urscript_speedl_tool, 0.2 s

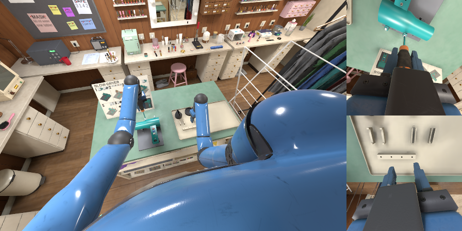R 163 739 457, 0 100 0, 91 0 42, 42. L -220 638 491, 0 100 0, -89 0 -46, 30. Base. Camera 860, 0 83 56, 100 0 0

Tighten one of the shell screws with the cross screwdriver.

speedl(in_tool([0.000, 0.000, 0.000, 0.00, 0.00, 0.00]), a=5) # right
rq_move(140) # right
speedl(in_tool([0.000, -0.001, 0.000, 0.00, 0.00, -1.89]), a=5) # left
rq_move(254) # left
set_base([0.000, 0.000, 0.00])
